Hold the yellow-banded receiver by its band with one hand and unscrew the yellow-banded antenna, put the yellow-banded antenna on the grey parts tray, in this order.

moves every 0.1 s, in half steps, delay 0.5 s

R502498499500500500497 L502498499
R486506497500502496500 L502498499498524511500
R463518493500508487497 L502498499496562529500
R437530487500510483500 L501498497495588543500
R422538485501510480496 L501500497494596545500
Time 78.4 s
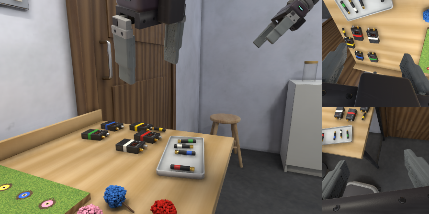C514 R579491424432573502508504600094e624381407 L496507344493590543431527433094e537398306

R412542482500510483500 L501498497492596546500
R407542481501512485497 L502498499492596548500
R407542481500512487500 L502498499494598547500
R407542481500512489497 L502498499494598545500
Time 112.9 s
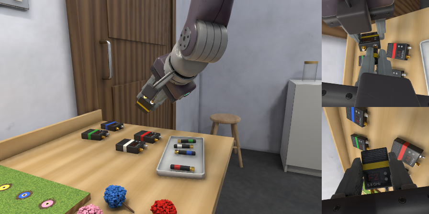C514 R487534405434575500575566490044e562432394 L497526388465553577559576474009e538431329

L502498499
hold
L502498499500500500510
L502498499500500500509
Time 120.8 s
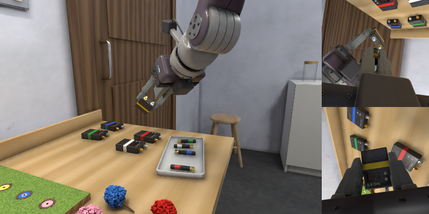C514 R487535406435576502576565500044e561433395 L500523382463554576409497458009e542428323

R486504525529478491500e490508502 L519530465497492499500e513524484
R486506525527478492500 L516534468499492496500
R486512526528476494500 L514536474499492496500
R486516525528476494500 L513536478497490499500
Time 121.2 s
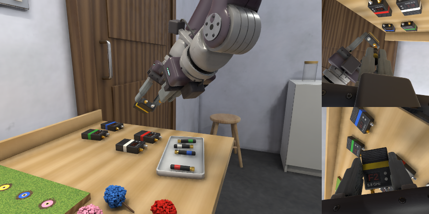C514 R485536410439579506577558524044e561435395 L503525375460555573412498453009e544427321

R490520519528478494500 L510532481497490499500
R494520513528478496500 L508528486499490498500
R497520510528478496500 L505524492499490498500
R498520507528478494500 L504520494497492499500
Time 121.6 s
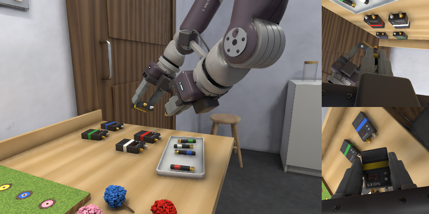C514 R483537415442581513575546548044e559437395 L506531368456556570415499447009e546432318

R500520506528478494500 L503512497
R501518504528478494500 L501504497500498500500
R503514501528478494500
R500510500526478495500
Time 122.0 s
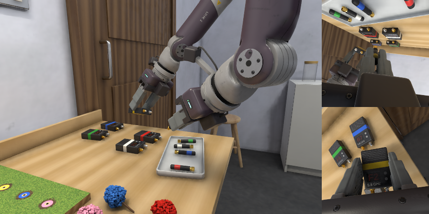C514 R480542419443580519567531568044e563448394 L508539364452558566419500442009e546438318

R502506499518486496500
hold
hold
hold
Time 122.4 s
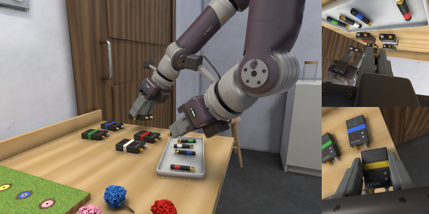C514 R480547421444579526556513582044e565458392 L508542364450559564421500439009e547440319

hold
R503506501500500500508 L506522498500500500508
R503516501 L507546495
R502522499 L506552493500502500500
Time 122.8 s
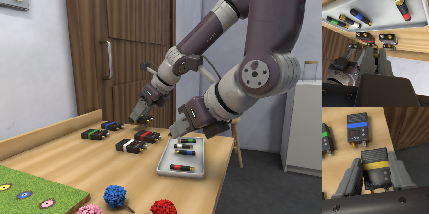C514 R479548421444577530547500588044e567462390 L508542363450558564421500439009e547440319

R502520499 L504542494
R504516499501500502508 L505528496500500500508
R504510499 L507518495
R504508499 L507512495e540520474
R502506499 L506510493
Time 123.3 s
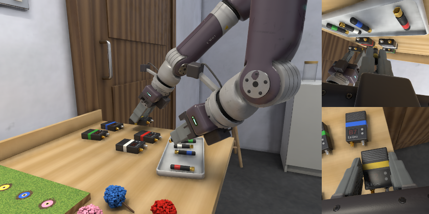C514 R480550421444577530547500588044e566464390 L509547363450559564421500439009e546445320

L505504496500500500508
hold
hold
hold
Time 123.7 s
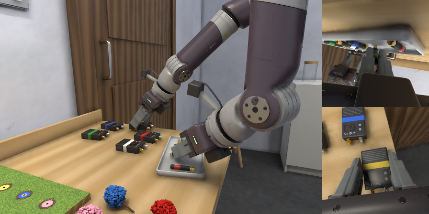C514 R480554421444577530547500588045e567468390 L509554362451558564421500439009e546452319

R502498499499500498512 L500498500500500500510
L500498500500500500508
hold
hold
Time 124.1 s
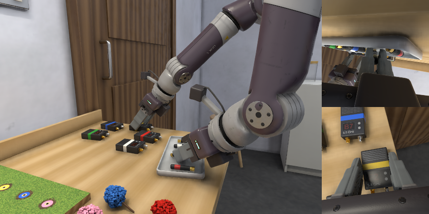C514 R480555421444577530547500588045e567469390 L510555361451558565421500439010e551454316

R504492499 L504494499
R509474496 L508476493
R516454492 L510454488500500500522
R525432488 L513432484
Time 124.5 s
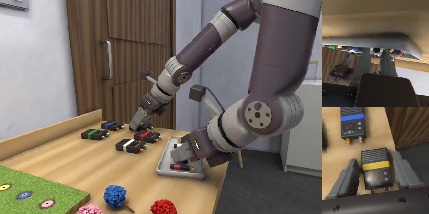C514 R479555421444577530547500588057e566469390 L510555362451558565421500439018e551454316

R531420486500500500523 L516418481500500500540
R531414486 L516414481500500500530
R530420484500500500523 L514418482500500500532
R524436489 L511434485
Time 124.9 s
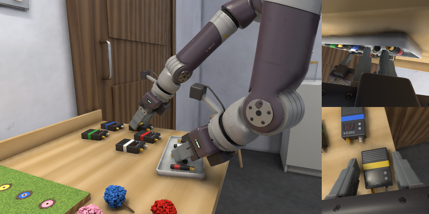C514 R480553421444577530547500588057e567467390 L510554361451558564421500439018e551452315

R518456491499500498500 L509454490
R509476496 L504474494
Re498490501 Le475486512
hold
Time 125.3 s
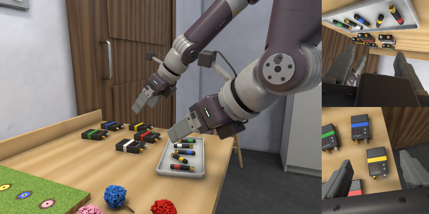C514 R485538418443577530547500588080e572452388 L513538357451559564421500439070e554437312

hold
hold
hold
hold
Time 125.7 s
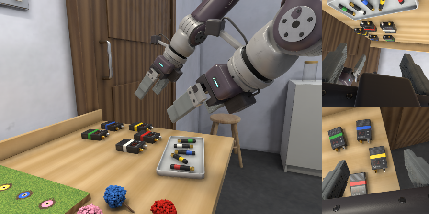C514 R488528416443577530547501588094e575441387 L515528355451559564421500439094e557427310

L503498501
L503496501
R502498499
hold
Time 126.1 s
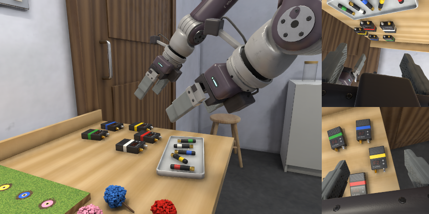C514 R488528417444577530547500588094e575441387 L515528355451559564421500439094e553426311

hold
hold
hold
hold
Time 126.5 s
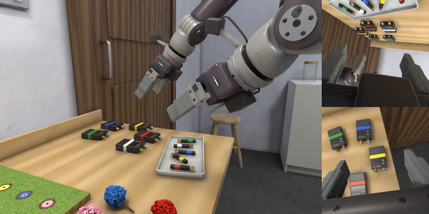C514 R488528416444577530547500588094e575441387 L515528355451559564421500439094e553426312

hold
hold
hold
hold
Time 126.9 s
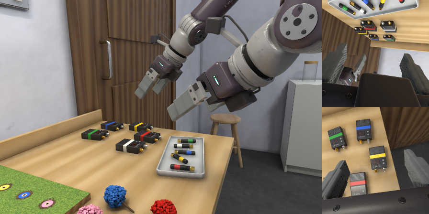C514 R488528416444577530547500588094e575441387 L515527355451559564421500439094e553426311

hold
hold
hold
hold
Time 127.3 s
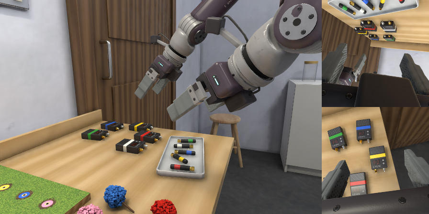C514 R488528416444577530547500588094e575441387 L515528355451559564421500439094e553426311

done
